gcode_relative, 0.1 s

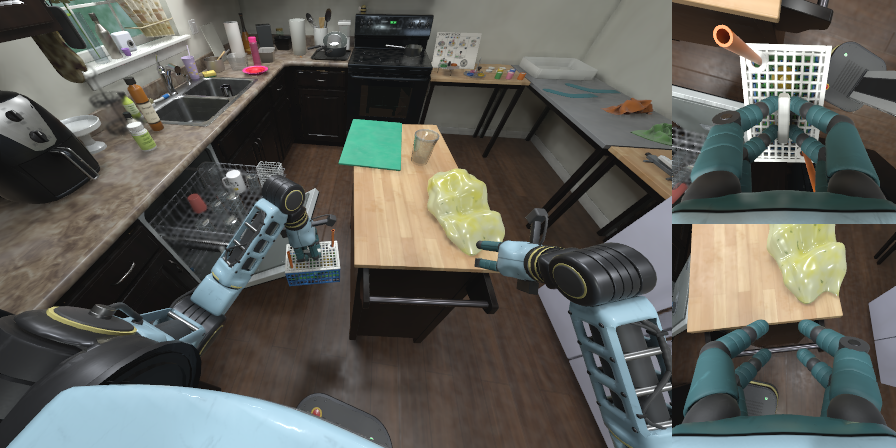R 509 -205 497, 63 13 -76, 20 -98 -1, 30, tips 19 -23 131, 19 23 131, -19 23 131, -19 -23 131. L 443 212 390, 9 -16 -98, -90 -44 -1, 5, tips 18 11 130, 19 -10 130, -19 -11 131, -19 10 131. Base. Head 20 49. Camera 122 19 924, 62 23 -75, 34 -94 0

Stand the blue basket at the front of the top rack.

T1 G91 G1 X0.8 Y0.7 Z-0.2 A0.0 B0.0 C0.0 S29.9
T2 G91 G1 X0.7 Y0.6 Z-0.5 A-0.1 B0.1 C0.0 S0.0
M100 (base) 14.4 16.2 0.9
